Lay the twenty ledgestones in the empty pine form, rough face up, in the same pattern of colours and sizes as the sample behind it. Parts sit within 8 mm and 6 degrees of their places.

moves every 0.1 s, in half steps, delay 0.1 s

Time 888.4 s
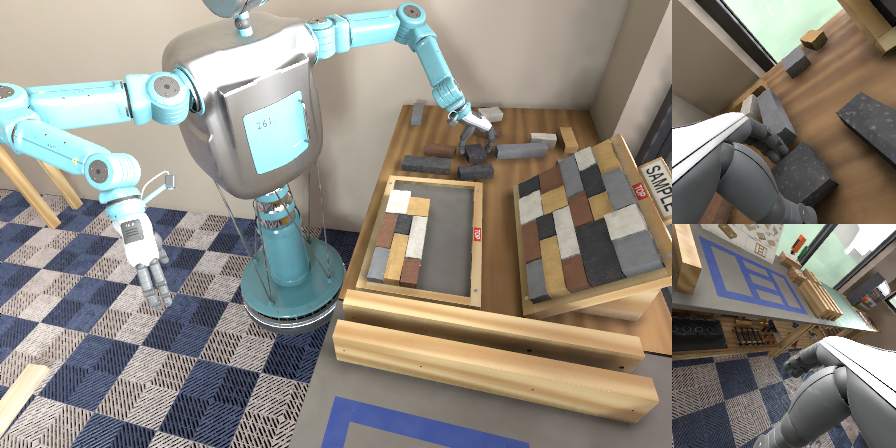C542 R403636376500600500531500405096t515488623i521606624m504606625e332569431 L599673524500600501400500498066t515494624i521412625m504413625e551591585

Lt500495500m500505500
Lt500496500i500505500m500505500
Lt500496500i500505500m500505500
Lt500501500i500505500m500505500
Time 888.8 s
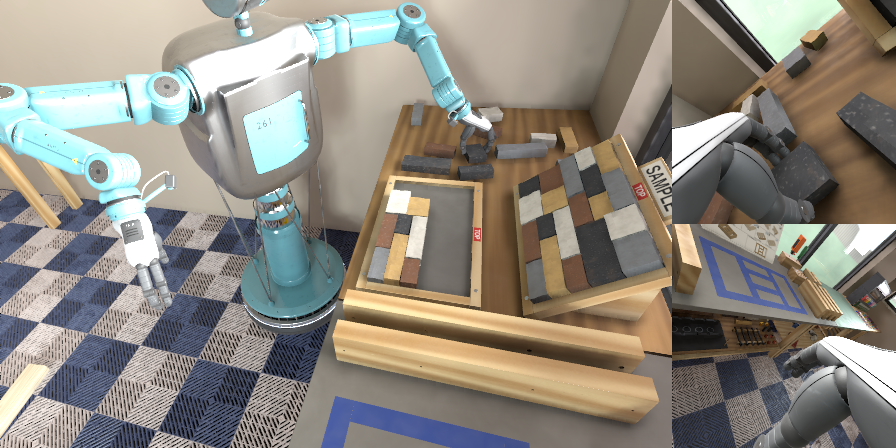C542 R403636376500600500531500405096t515488623i521606624m504606625e332569431 L599673524500600501400500498054t515488624i521419626m504419625e551591585

Lt500496500i500502500m500501500
Lt501484498i500509499m500504499
Lt502472495i500515497m500507498
Lt502470494i500518497m500509498
Lt502470493i499520496m500511498
hold
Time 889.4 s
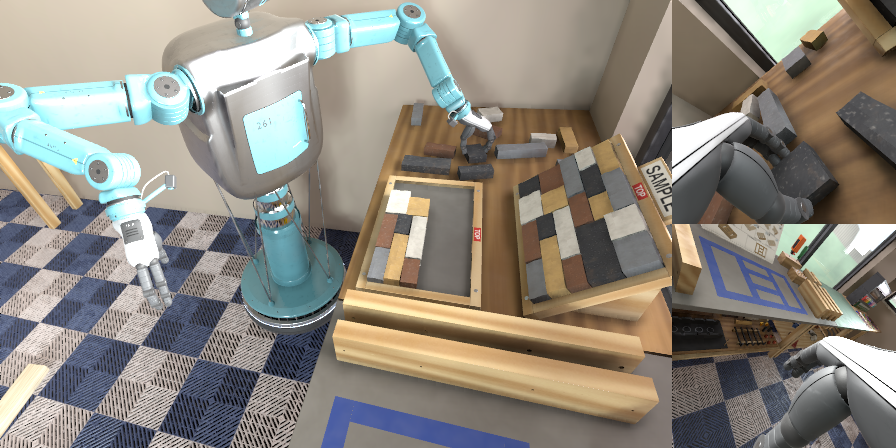C542 R403636376500600500531500405096t515488623i521606624m504606625e332569431 L599673524500600501400500498050t516486624i521421625m504421625e551591585

Lt502470493
hold
hold
L500476500
L496452497
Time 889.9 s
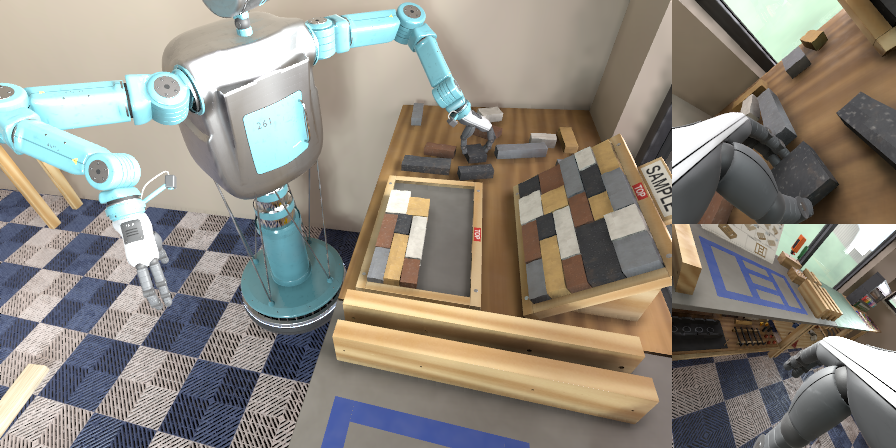C542 R403636376500600500531500405096t515488623i521606624m504606625e332569431 L599673524500600501400500498049t516486624i521421625m504421625e551591585

L484428488498502501500
L468420479500506500500
L444438462500508500500
L424468451501510502500
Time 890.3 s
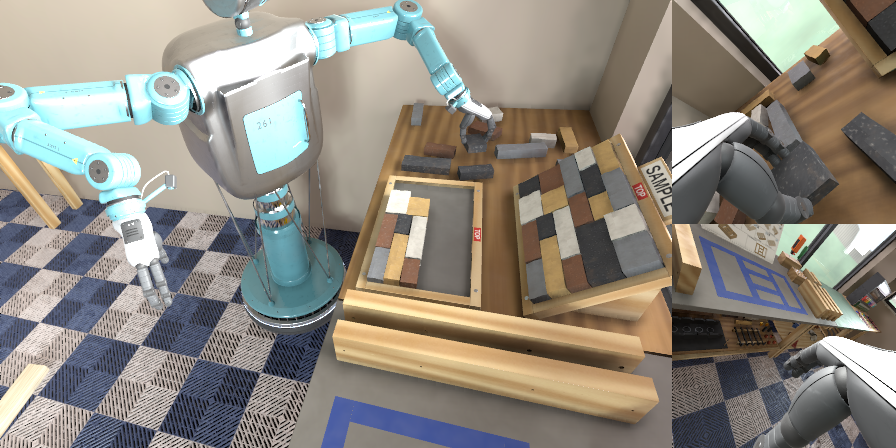C542 R404636376500600500531500405096t515488623i521606624m504606625e332569431 L595660522500600500400500500050t516486624i521421625m504421625e549588588

L413488443501512502500e514494472
L413496443500512500500e517496461
L412498442500512500500e520498450
L412500442501512502500e521498444
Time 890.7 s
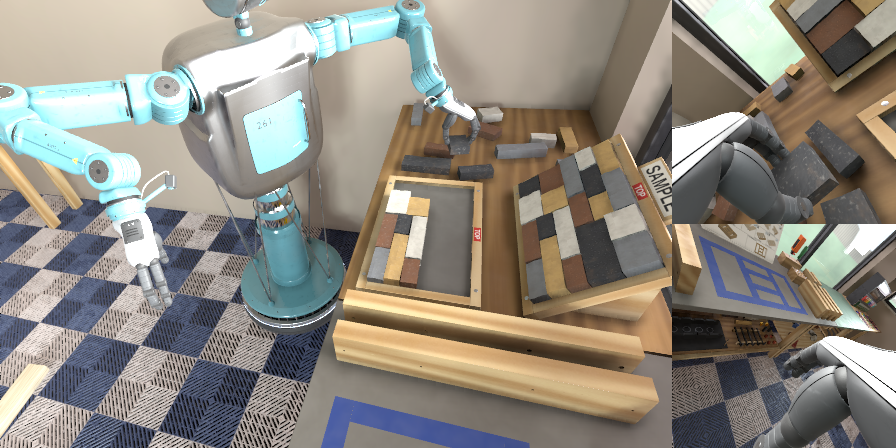C542 R404636376500600500531500405096t515488623i521606624m504606625e332569431 L581656512500600501400500507050t516486624i521421625m504421625e551587583

L412498442498512501500
L413500443498514501500
L413502443501514502500
L413504443501512502500e514506414
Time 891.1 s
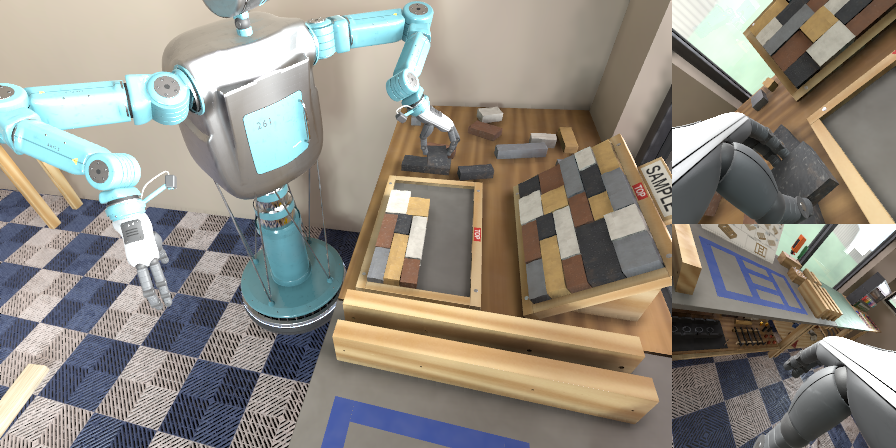C542 R403636376500600500531500405096t515488623i521606624m504606625e332569431 L560656499500600500401500517050t516486624i521421625m504421625e556588571

L416506444500512500500e508506408
L421506450500510500500e503508411
L438504459501508502500e498508428
L456502470499506503500e495508450
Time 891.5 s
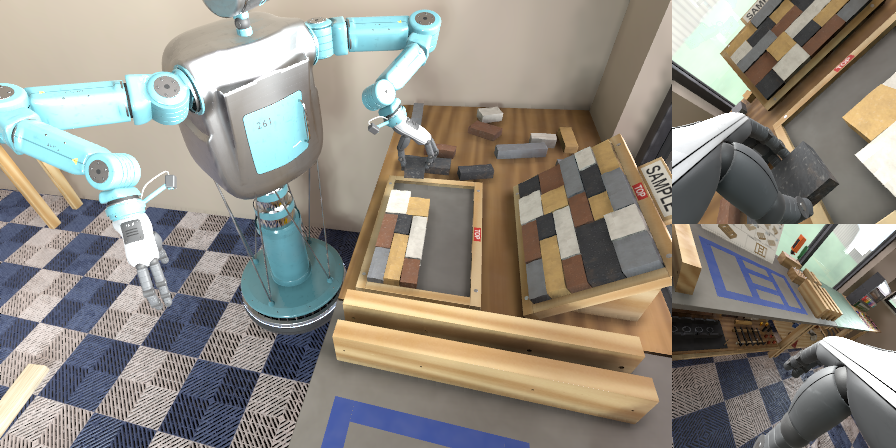C542 R403636376500600500531500405096t515488623i521606624m504606625e332569431 L544657488501600500403500525050t516486624i521421625m504421625e557590552

L477498483498504501500e497502474
L491498496t501470493m500511497
hold
hold
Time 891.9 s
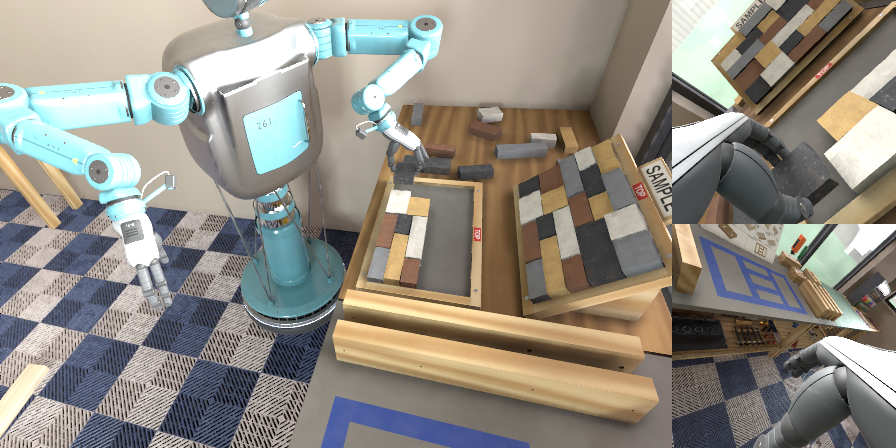C542 R403636376500600500531500405096t515488623i521606624m504606625e332569431 L536657483500600500404500528049t516486624i521421625m504421625e557590545

hold
L500512500
L502526499502502499500
L501532497
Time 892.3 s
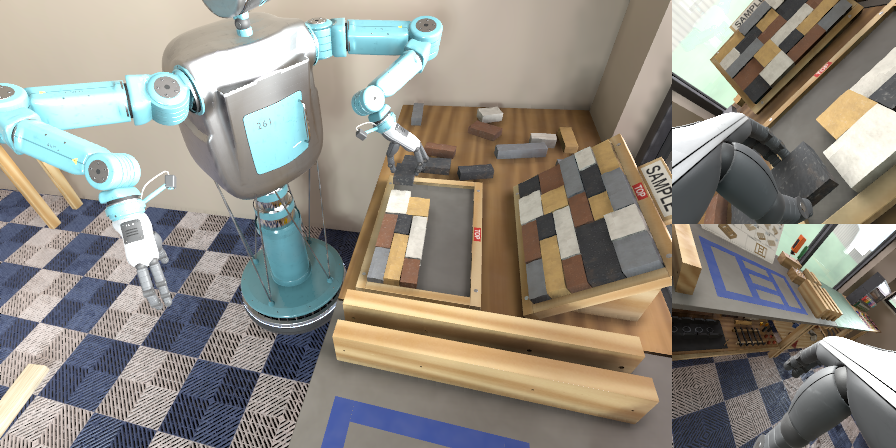C542 R403636376500600500531500405096t515488623i521606624m504606625e332569432 L536659483500600500404500528049t515486624i520422625m504421625e557591545

L499530498
L498526497
L497522495
L495520496
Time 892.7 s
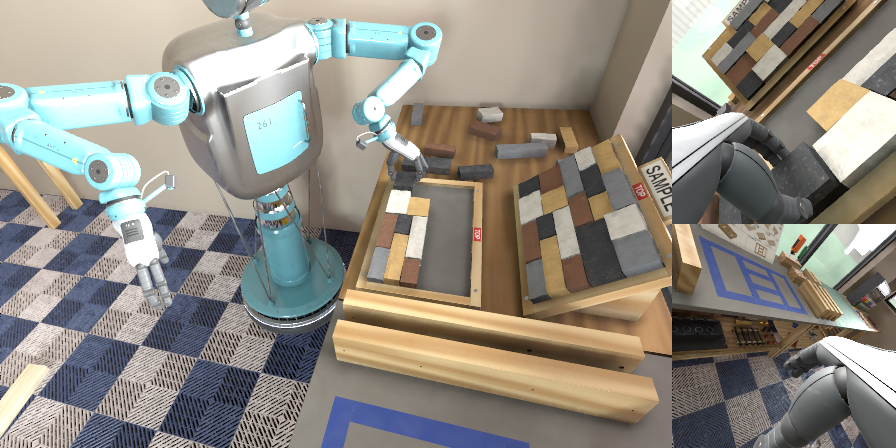C542 R403636376500600500531500405096t515488623i521606624m504606625e332569432 L536666482500600501404500529049t515486624i520421625m504421625e556595544

L495516498
L497512502
L497510502
hold
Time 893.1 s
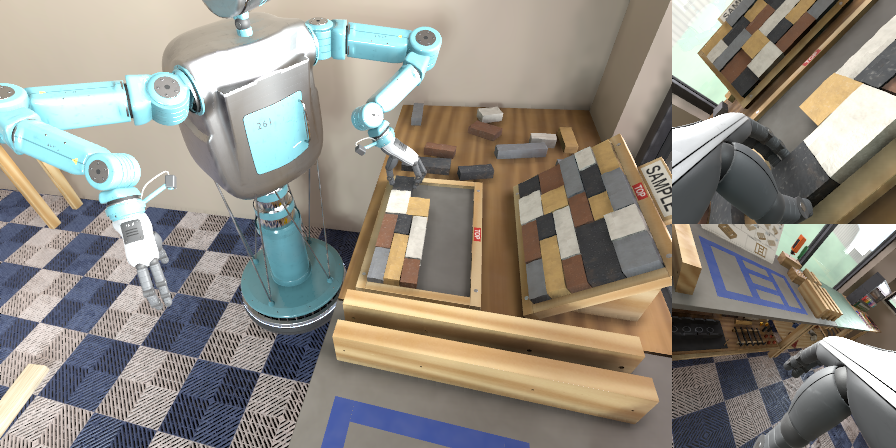C542 R403636376500600500531500405096t515488623i521606624m504606625e332569432 L535669482500600501404500529049t515486624i520421625m504421625e556597542

L498502501
hold
L500500500
hold
L500500500
hold
L500502500t500485498i500510499m500506499
Lt499500500i500501500m500501500
Lt500501500i500499500m500499500
Lt500501500i500498500m500498500
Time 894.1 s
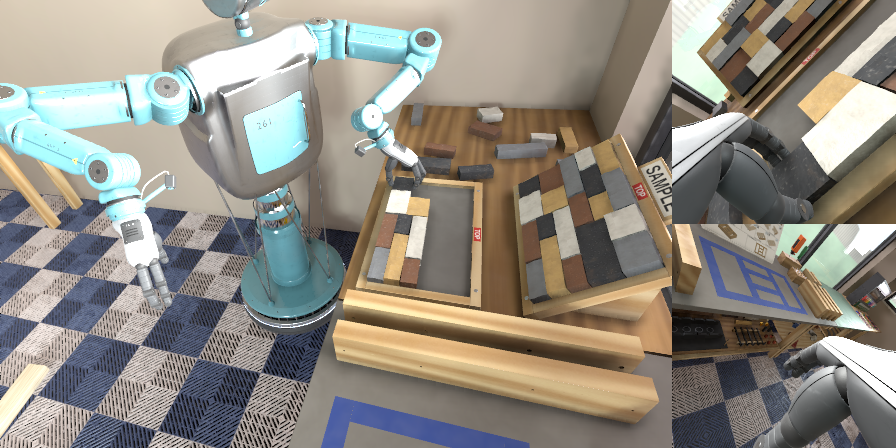C542 R403636376500600500531500405096t515488623i521606624m504606625e332569431 L535670482500600501404500529052t515488624i521421625m504421625e556598542

Lt500501500i500498500m500497500
Lt500502500i500497500m500497500
Lt500507500i500493500m500494500
Lt500505500i500495500
Lt500502500m500497500
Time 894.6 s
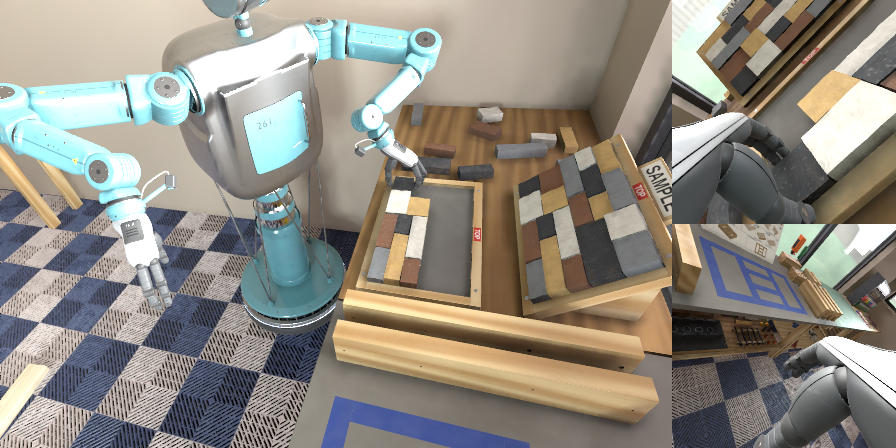C542 R403636376500600500531500405096t515488623i521606624m504606625e332569431 L535670482500600501404500529063t515493625i521415625m504415625e556598542

hold
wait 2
L500474500t500505500i500494500m500494500e503480501
L505448504500498500500t500506500i500493500e506466510
L529440527500488500500m500495500e509462541
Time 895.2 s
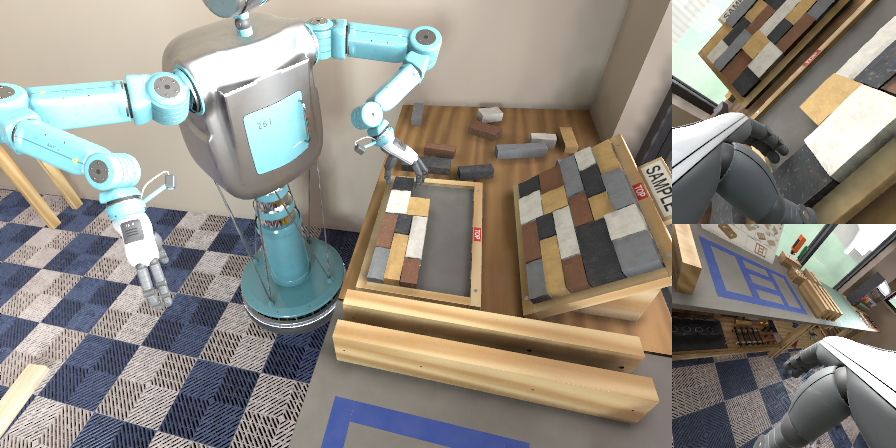C542 R404636376500600500531500405096t515488623i521606624m504606625e332569432 L535667482500600501404500529071t515496625i521410626m504410625e556597542

L555452554500478500500e510470575
L576472570500470500500e505478591
L582490576500468500500e498486595
L584498577500468500500e492490592
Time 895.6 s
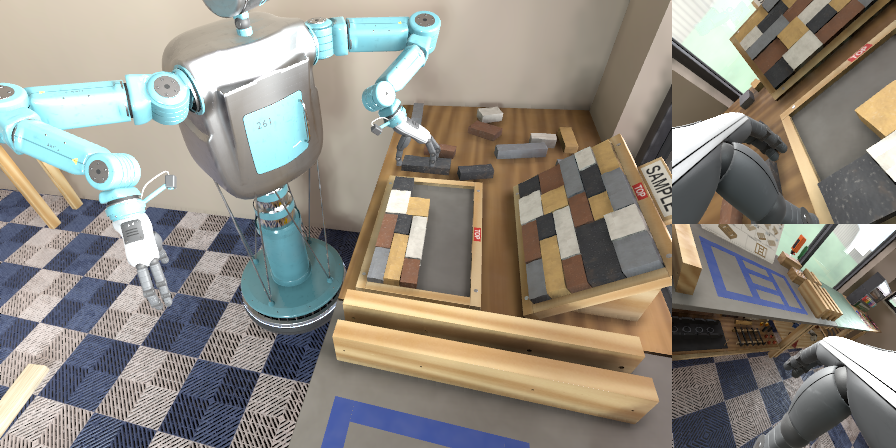C542 R404636376500600500531500405096t515488623i521606624m504606625e332569431 L547658494500600500401500513077t515499625i521407625m504407625e557590555

L585500578500468500500e485494588
L585500578502466499500e483494581
L585500578502466499500e480496571
L585500578500466500500e479496565
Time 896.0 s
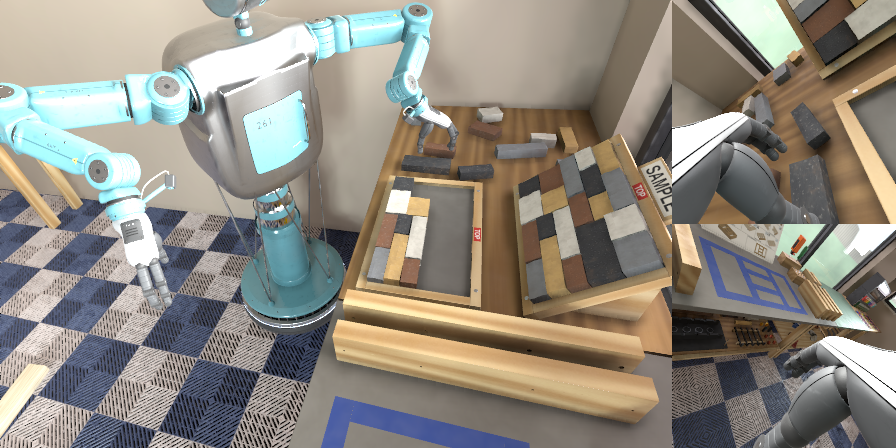C542 R403636376500600500531500405096t515488623i521606624m504606625e332569432 L565658510500600501401500489077t515499625i521407625m504407625e555589574

L585500578499468498500e478496558
L584500579501468497500
L584498579502466499500
L584500577500466500500
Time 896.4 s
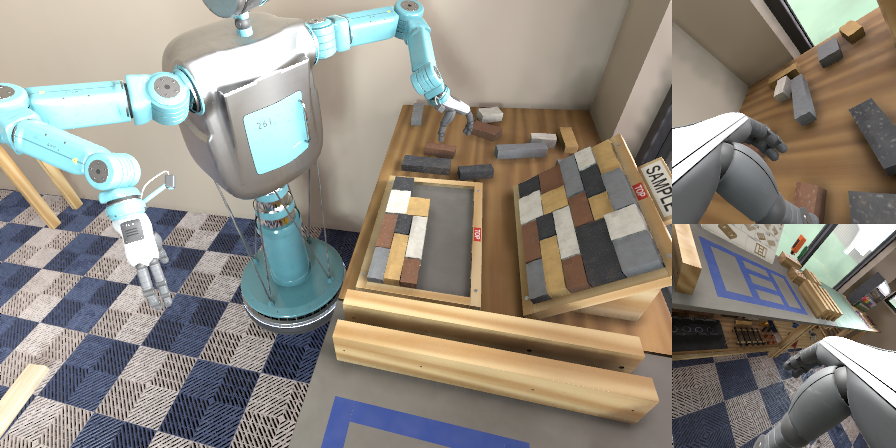C542 R403636376500600500531500405096t515488623i521606624m504606625e332569432 L583658527500600500406500465077t515499625i521407625m504407625e550588586

L584500577500466500500
L585504578502468499500
L584506579501468497500
L581510574501468497500
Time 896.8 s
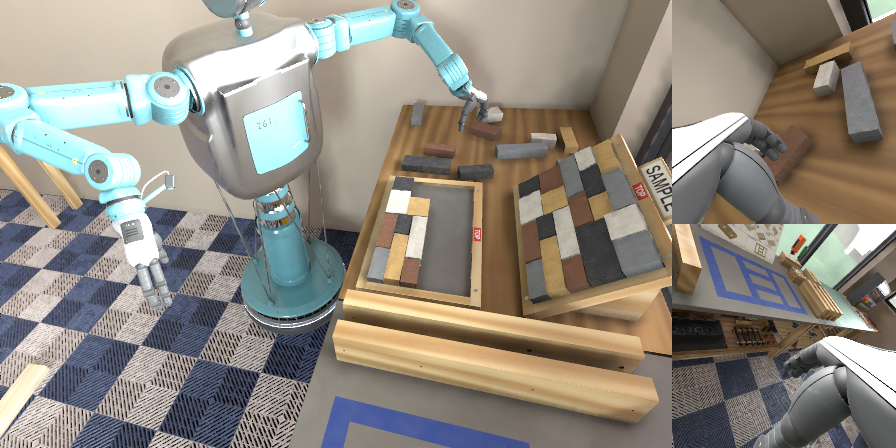C542 R403636376500600500531500405096t515488623i521606624m504606625e332569432 L599658541499600500416499446077t515499625i521407625m504407625e548588591

L575512568501470497500
L560512554500478500500
L543506540500484500500e507496487
L523500521
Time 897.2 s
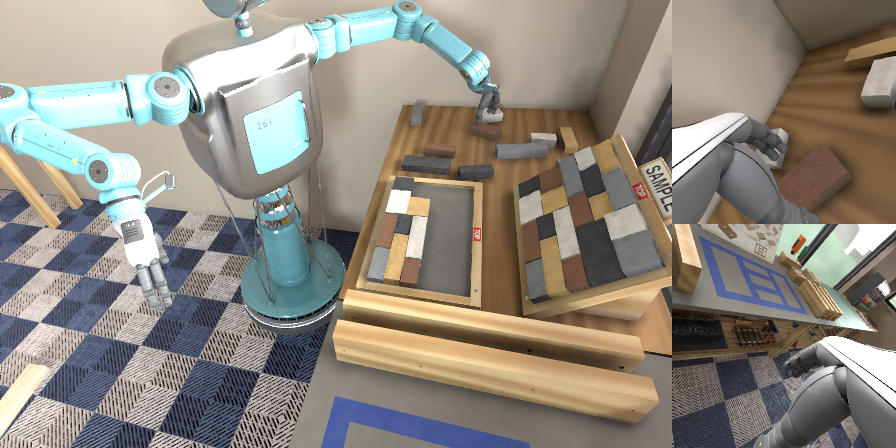C542 R404636376500600500531500405096t515488623i521606624m504606625e332569431 L614661555499600500429499430077t515499625i521407625m504407625e549589589

L508498507501496497500
hold
hold
hold
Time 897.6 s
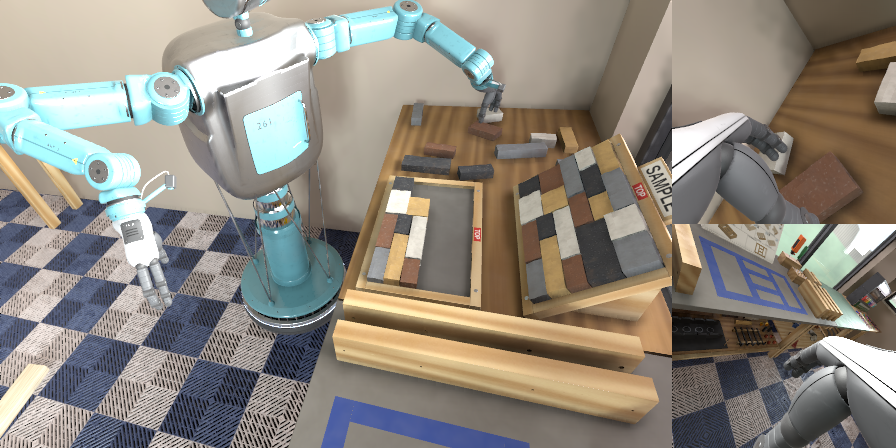C542 R403636376500600500531500405096t515488623i521606624m504606625e332569432 L617661558500600500432500427077t515499625i521407625m504407625e549588588

L499526498500508500500t500496500i500505500m500505500
L496550497500514500500
L497550499t500496500i500505500m500505500
L499536498t500496500i500505500m500505500
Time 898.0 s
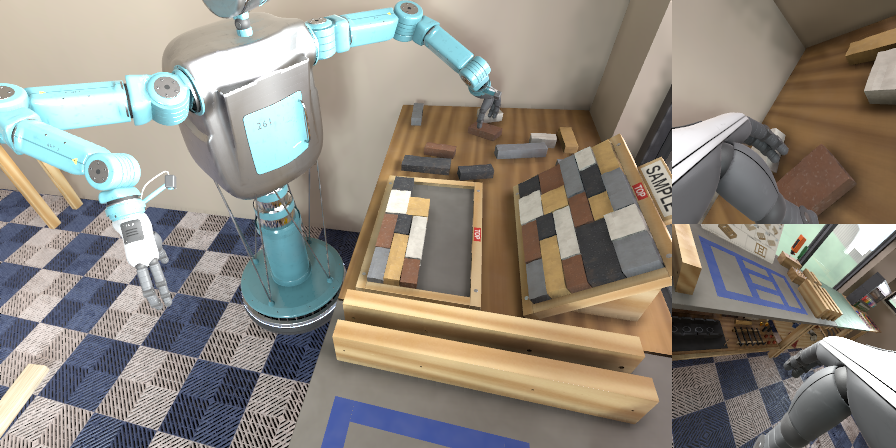C542 R403636376500600500531500405096t515488623i521606624m504606625e332569432 L617666558500600500428500430071t515497625i521411625m504411625e550590587

L500524500t500496500i501505500m500505500
L500520500t500496500i501505500m500505500
L500514500t500496500i500505500m500505500
Lt500496500i500505500m500505500
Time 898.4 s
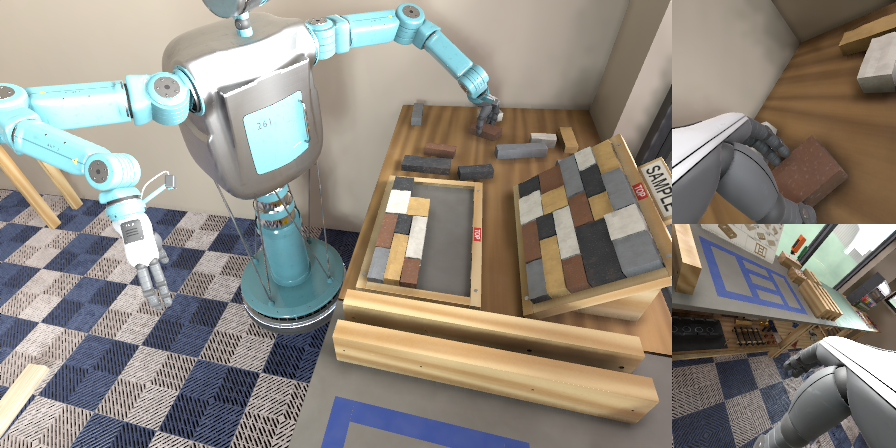C542 R403636376500600500531500405096t515488623i521606624m504606625e332569432 L616672558500600500428500431061t515492624i521417625m504417625e550591586

L500502500t500496500i500505500m500501500
Lt500496500i500499500m500499500
Lt500496500i500498500
Lt501491499i500507499m500504499
Lt501480497i499515498m500509498
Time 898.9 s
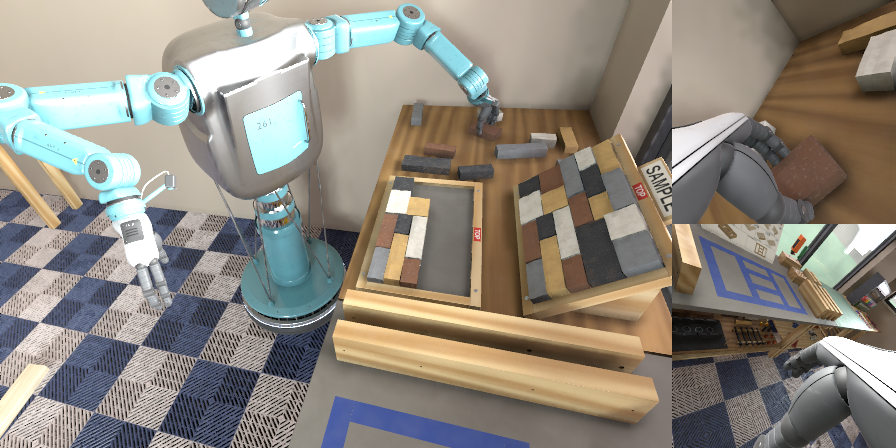C542 R403636376500600500531500405096t515488623i521606624m504606625e332569432 L616673558500600500427500431054t515487624i521419625m504418625e550592585

Lt502472494i499521496m501511498
Li499519497
Lt502471493i500521496m500511498
Lm500511498
L500486500
L500462500
L493436488500504500500
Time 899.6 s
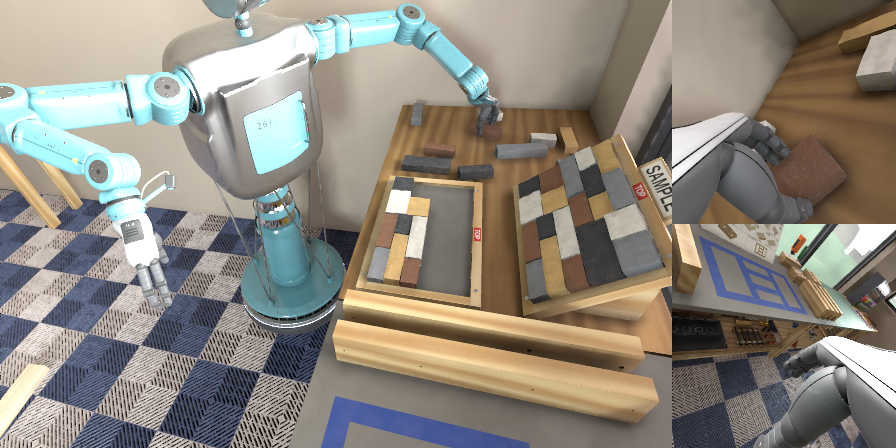C542 R404636376500600500531500405096t515488623i521606624m504606625e332569432 L616672558500600500428500431050t515486624i522422625m504421625e550591586

L477416472501510502500
L460426449500518504500
L444456428500526504500
L434482415501532506500
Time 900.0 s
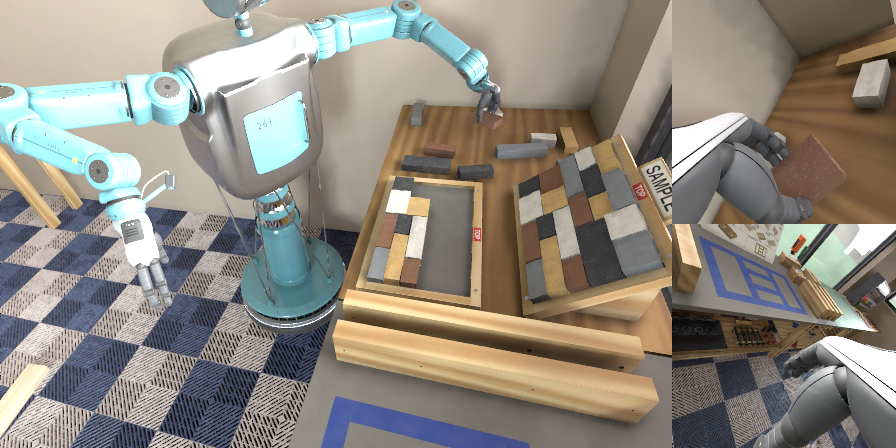C542 R403636376500600500531500405096t515488623i521606624m504606625e332569432 L612658552499600501423500436050t515486624i522422625m504421625e548588590

L429494411501532506500e509492483
L429498411499532507500e513492474
L429498411499532507500e514496472
L429500411500532509500e517496465
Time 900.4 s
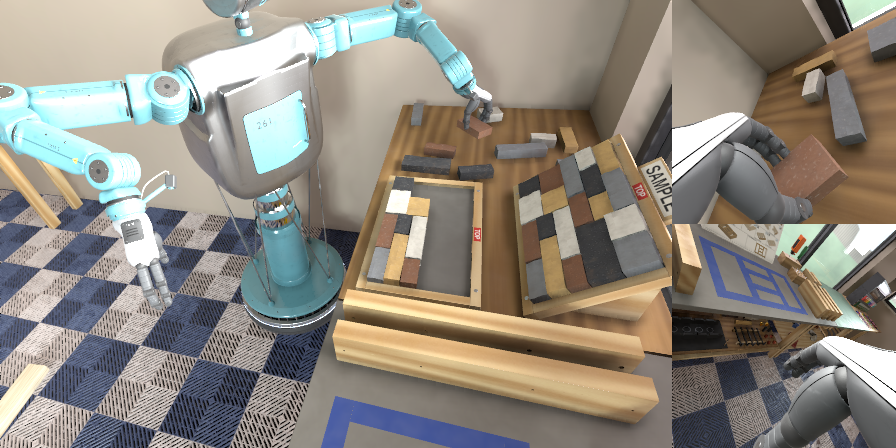C542 R404636376500600500531500405096t515488623i521606624m504606625e332569431 L598656534495600502410497456050t515486624i522422625m504421625e550587588

L429498411498532508500
L430498413498532508500
L430498413498532508500
L429498411498532508500
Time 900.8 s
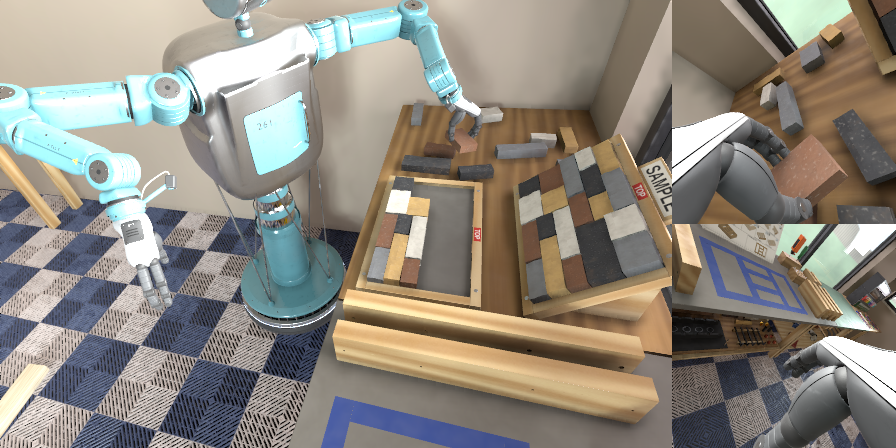C542 R404636376500600500531500405096t515488623i521606624m504606625e332569432 L583656516491600503403492478050t515486624i522422625m504421625e553587579

L429498411498532508500
L429498411498532508500e513498433
L430498413497532506500e510494432
L431498415495532507500e506498430
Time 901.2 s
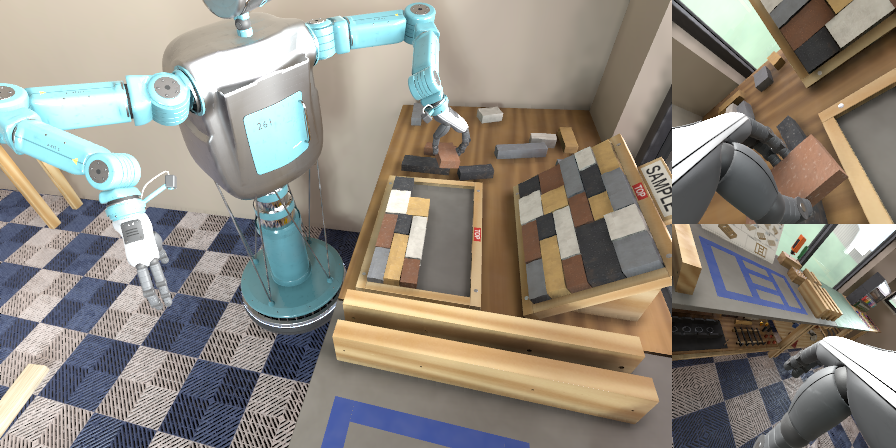C542 R404636376500600500531500405096t515488623i521606624m504606625e332569432 L568656497486599505401486501050t515486624i522422625m504421625e556587566

L435500417496530509500e505500435
L444500428497526506500e502500442
L457498444496520505500e500500454
L471498466497512504500
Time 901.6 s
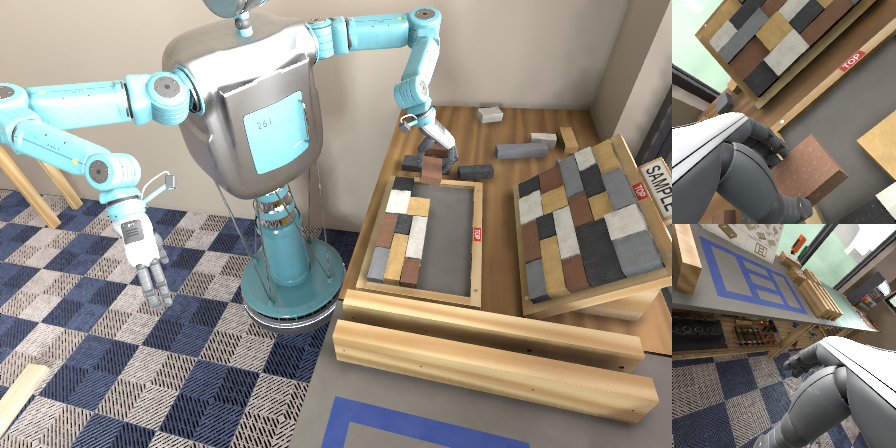C542 R404636376500600500531500405096t515488623i521606624m504606625e332569431 L554657480482598506404481522050t515486624i522422625m504421625e558587552

hold
hold
hold
L500498500
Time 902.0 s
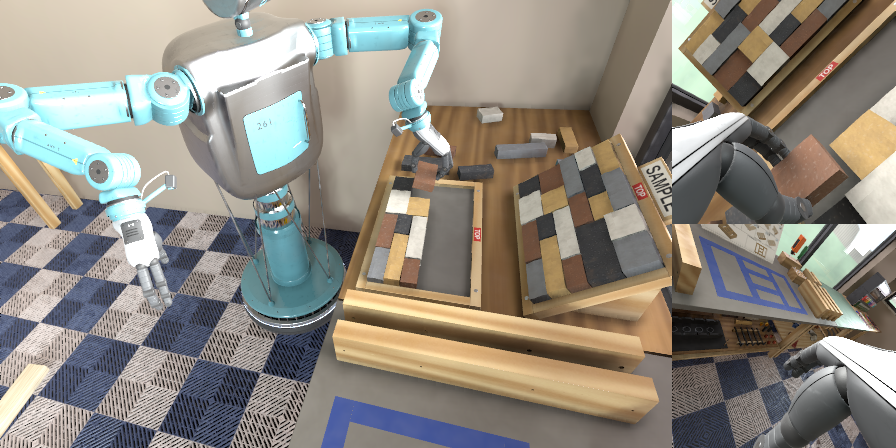C542 R404636376500600500531500405096t515488623i521606624m504606625e332569432 L550657476481598506406480528050t515486624i522422625m504421625e557587548

L500500500
L500510500498502501500
L502522499499502503500
L502530499
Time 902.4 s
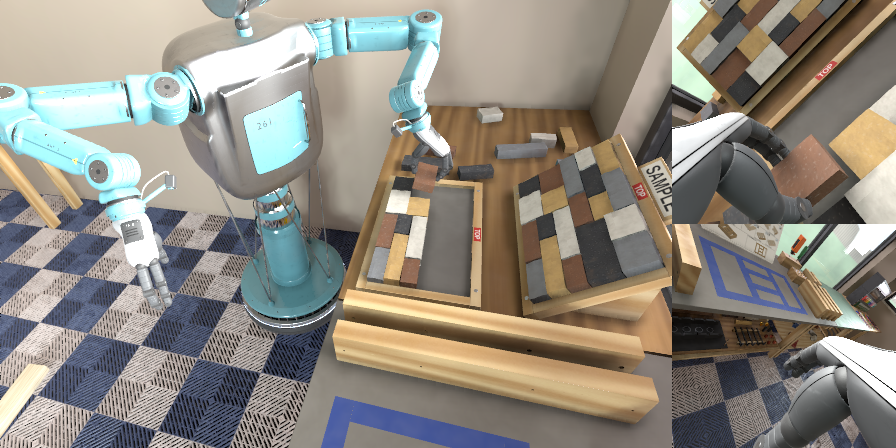C542 R403636376500600500531500405096t515488623i521606624m504606625e332569432 L550658476481598506406480529050t515486624i522422625m504421625e557588549

L499530498
L495526496
L495522496
L496518497
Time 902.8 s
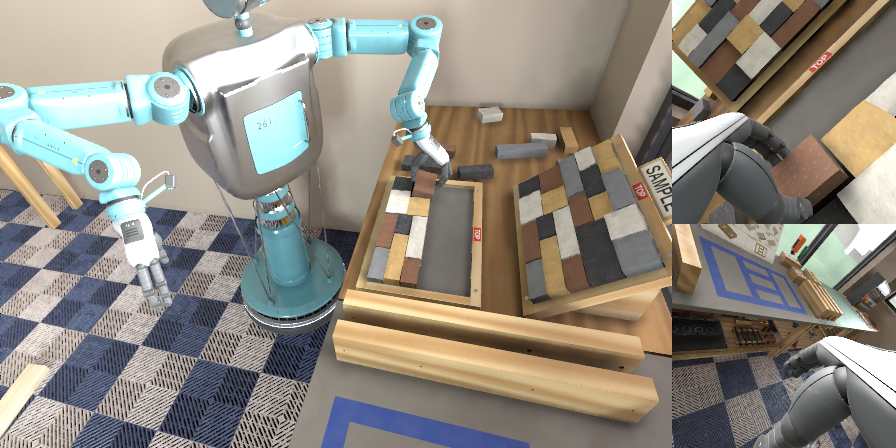C542 R404636376500600500531500405096t515488623i521606624m504606625e332569432 L550664475480598506406479529050t515486624i522422625m504421625e557591548

L496516500
L496512500
L496508500
L498504501
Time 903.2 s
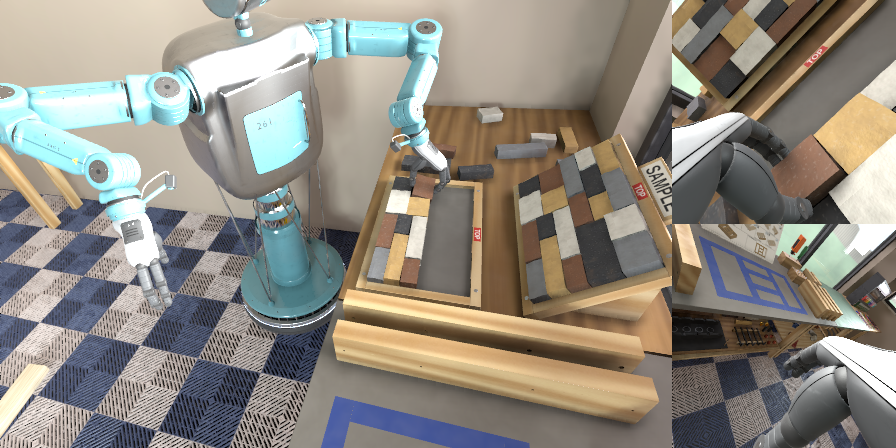C542 R404636376500600500531500405096t515488623i521606624m504606625e332569432 L549668475480598506406479529050t515486624i522422625m504421625e557593546

L500502500
L500500500
hold
hold
L500500500t501485498i499510499m500506499
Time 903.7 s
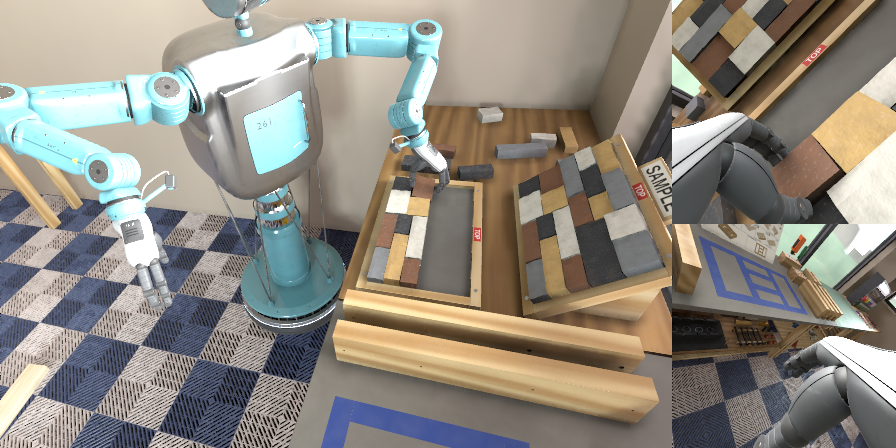C542 R403636376500600500531500405096t515488623i521606624m504606625e332569432 L549669475480598506406479529050t515486624i522422625m504421625e557593546

Lt500499500i500500501m500501500
Lt500501500i500499500m500499500
Lt500501500i500498500m500498500
Lt500501500m500497500
Lt500502500i500497500m500497500
Lt500506500i500493500m500493500
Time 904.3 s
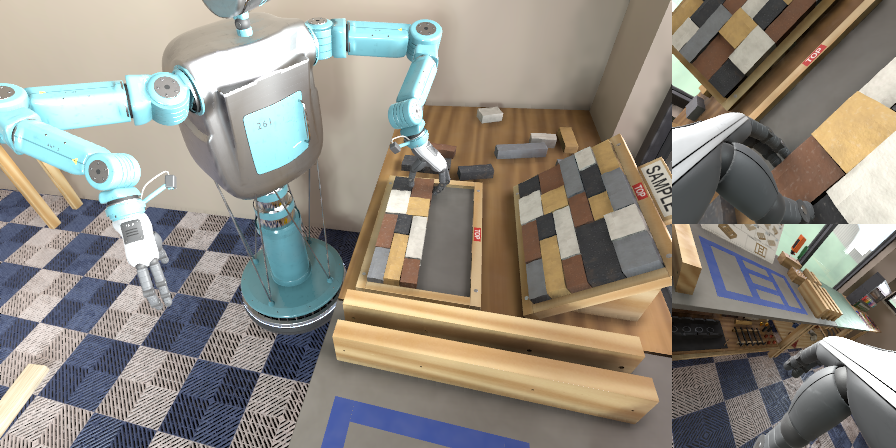C542 R403636376500600500531500405096t515488623i521606624m504606625e332569432 L549669475480598506406479529054t515489624i522419626m504419625e557594546

Lt500505500i500495500m500496500
Lt500503500
hold
Lt500499500
L498498501
L495496503
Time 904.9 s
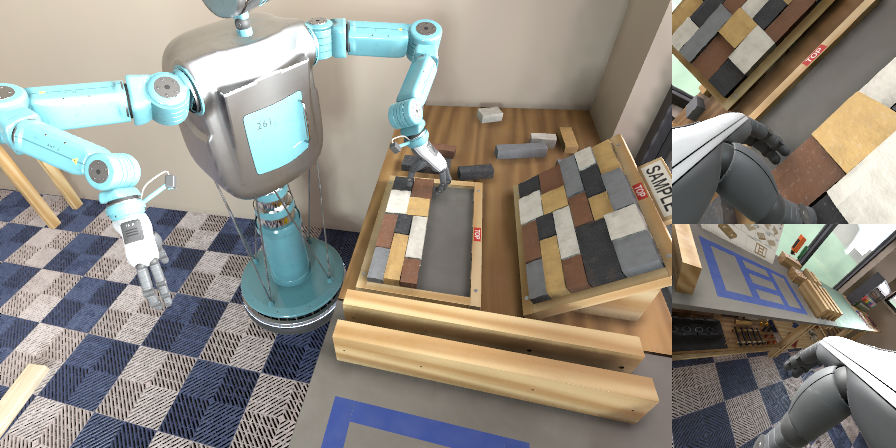C542 R403636376500600500531500405096t515488623i521606624m504606625e332569432 L549669475480598506406479529065t515494624i522414626m504414625e557594546

L490498503
L490500503
L490500503
hold
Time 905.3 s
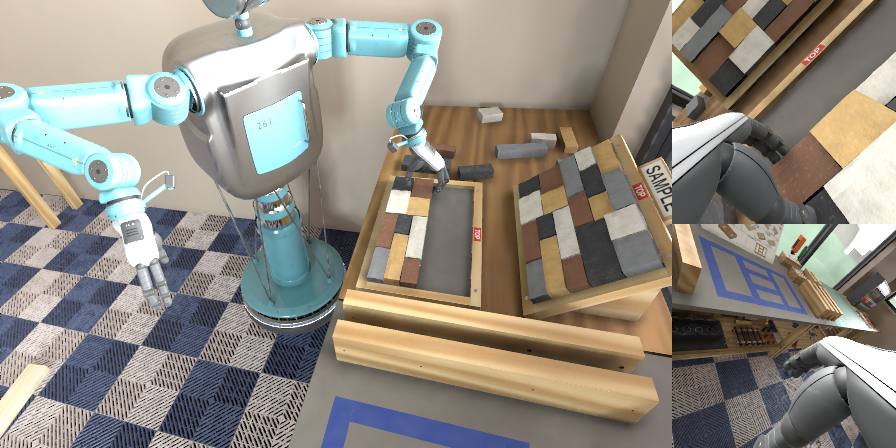C542 R403636376500600500531500405096t515488623i521606624m504606625e332569432 L548668475480598506406479529064t515493624i522414626m504414625e557594546

hold
Li499500500
hold
hold
L502474499t500506500i500495500m500494500e501480502
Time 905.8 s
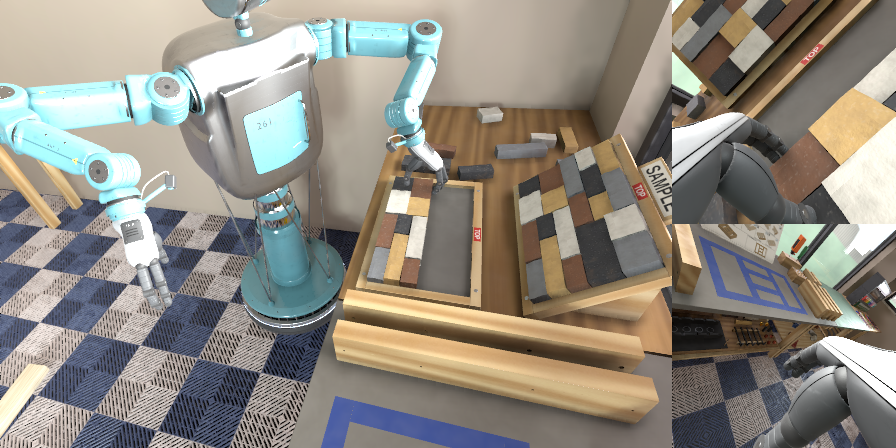C542 R403636376500600500531500405096t515488623i521606624m504606625e332569432 L547668476480598506406479529065t515493624i521413626m504413625e557594546

L504450500500502500500t500507500i500494500e503468510
L508448509496514500500m500495500
L508462523493528499500
L509478532492536498500
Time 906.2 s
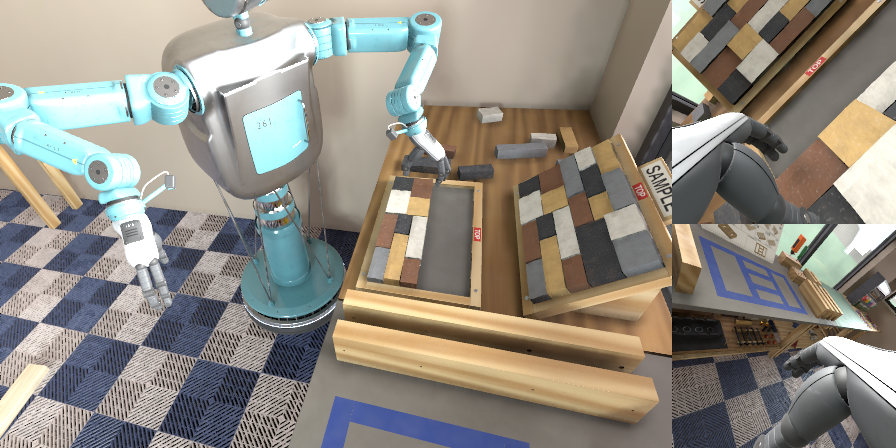C542 R403637376500600500531500405096t515488623i521606624m504606625e332569431 L548660477480598505409480535077t515499624i521407626m504408625e557589549

L510492534491540496500
L509500532492540498500
L507500533494538497500
L507500533494538497500
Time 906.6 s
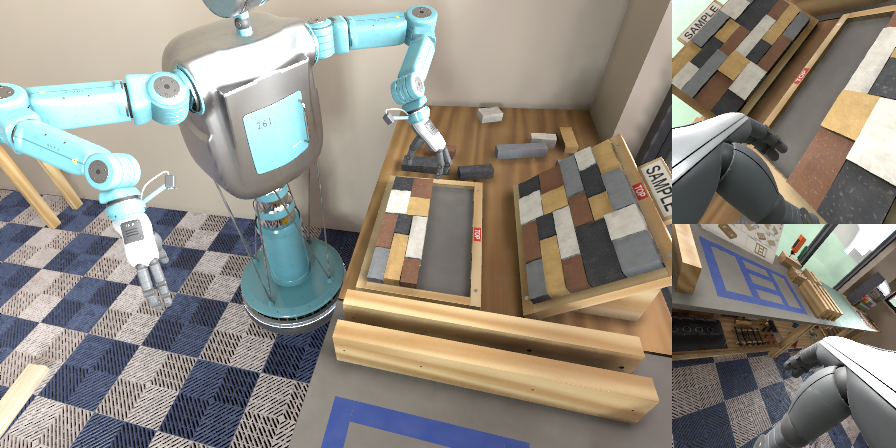C542 R403636376500600500531500405096t515488623i521606624m504606625e332569431 L550658484484599504422485561077t515500624i521407626m504407625e557588564

L509500532494538497500
L509500532492538498500
L509500532494540497500
L508500535494540497500
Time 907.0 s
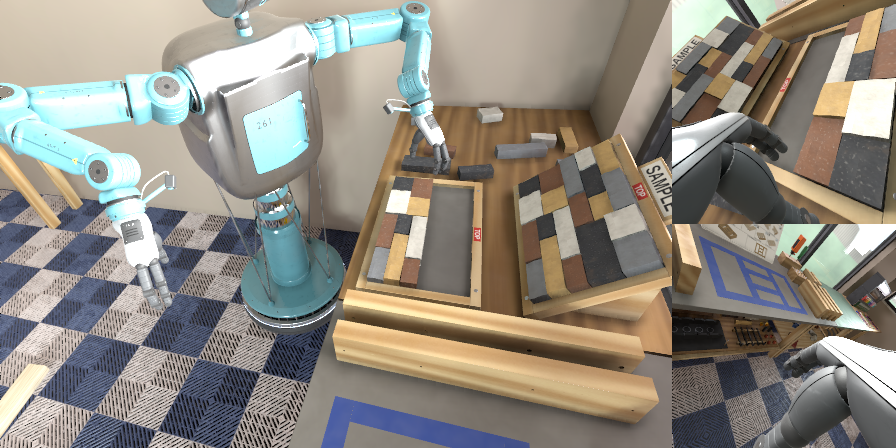C542 R403636376500600500531500405096t515488623i521606624m504606625e332569431 L552658491488599503441490580077t515500624i521407626m504407625e554588578

L509500532494538497500
L509500532495538496500
L509500532495540496500
L507500533495540496500
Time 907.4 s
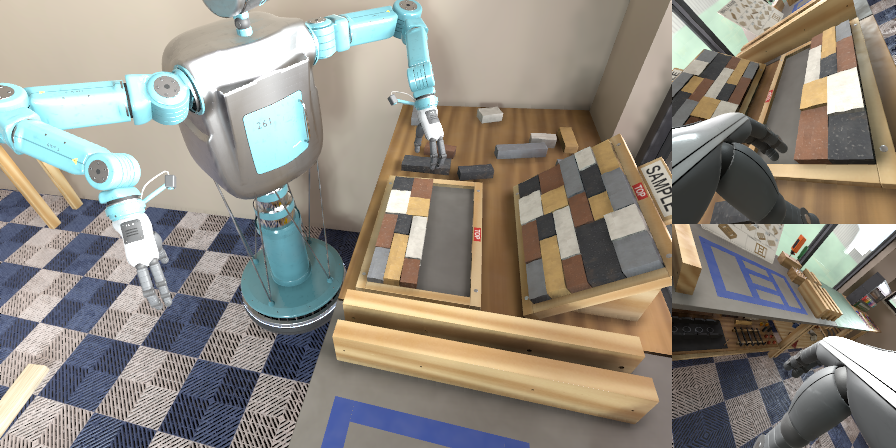C542 R403636376500600500531500405096t515488623i521606624m504606625e332569431 L553658497491600502463494593077t515500624i521407626m504407625e549588588

L510500534495540496500
L509500532497540495500
L509502532497540495500
L507504533498540497500
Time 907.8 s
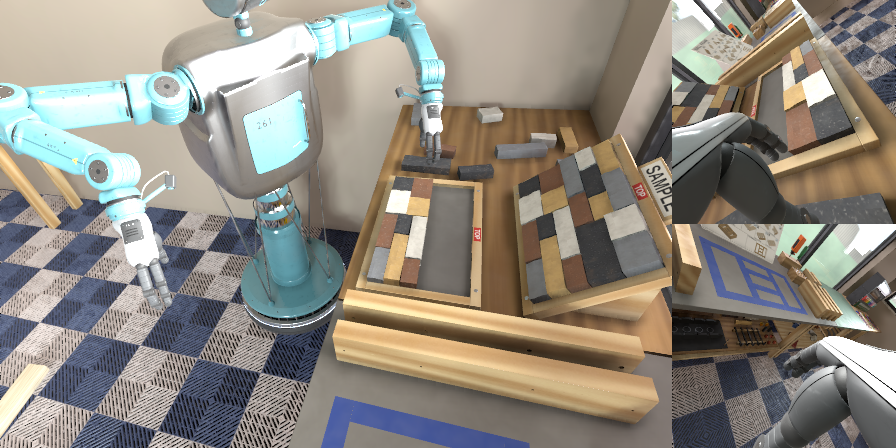C542 R403636376500600500531500405096t515488623i521606624m504606625e332569431 L555658504495600501494499600077t515500624i521407626m504407625e546588595

L507508533498540497500
L509512532497538495500
L508514530499536494500
L507510524500528496500
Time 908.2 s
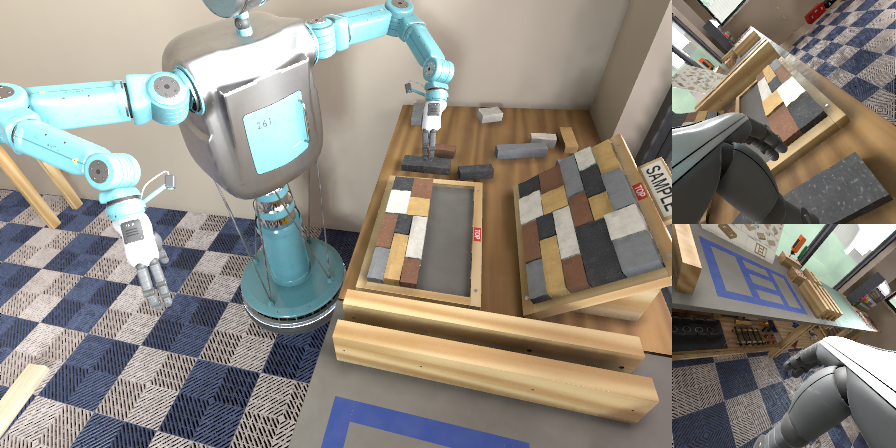C542 R403636376500600500531500405096t515488623i521606624m504606625e332569431 L557660511498600500522500598077t515500624i521407626m504407625e544588597

L504506516499520498500
L502502508500512500500
hold
hold
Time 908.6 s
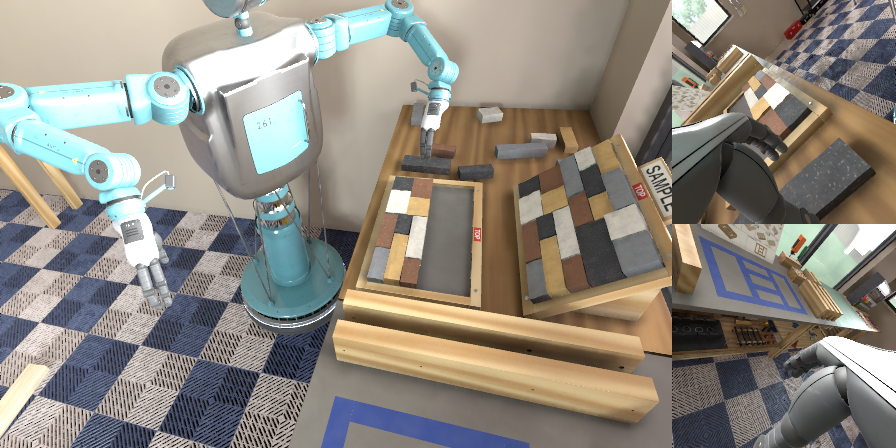C542 R403636376500600500531500405096t515488623i521606624m504606625e332569431 L558661514499600500534500594077t515500624i521407626m504407625e544588597

L499526498501498497500t500497500i500502500m500503500
L499548498t500495500i500504500m500505500
L499550498t500495500m500505500
L499536498t500495500i500504500m500505500
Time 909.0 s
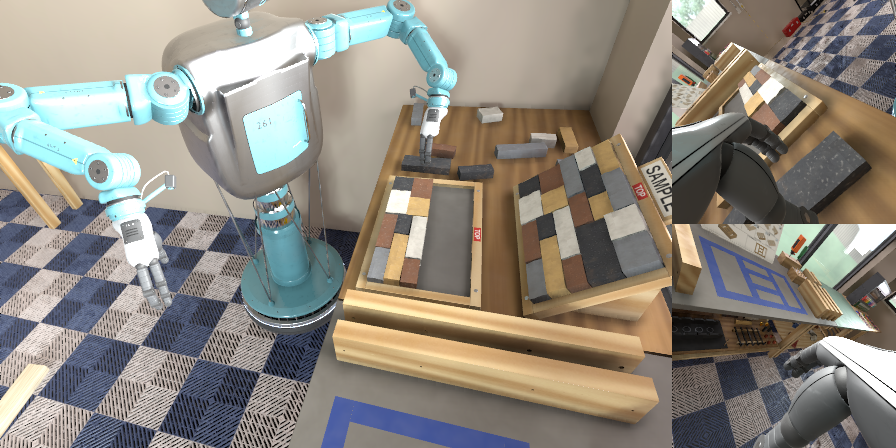C542 R403636376500600500531500405096t515488623i521606624m504606625e332569431 L558667514500600500533500594071t515496624i521410626m504411625e545589596

L500526500t500495500i500504500m500505500
L498520501t500495500i500504500m500505500
L500512500t500495500i500504500m500505500
L500506500t500495500i500504500m500505500e504494495
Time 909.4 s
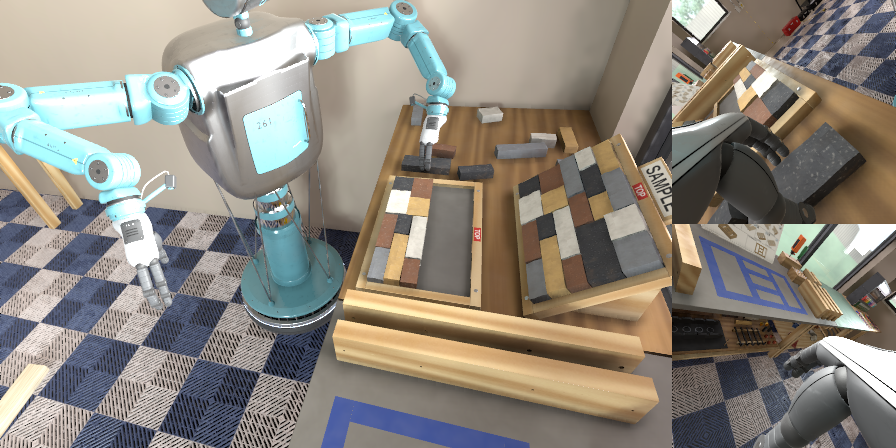C542 R403636376500600500531500405096t515488623i521606624m504606625e332569431 L557672513500600500534500594060t515491624i521415626m504417625e546591594

Lt500496500i500504500m500505500
Lt500496500i500505500m500500499
Lt500501500i500505500m500499500
Lt500499500i501500500m500501500
Lt500489499i500507499m500506499
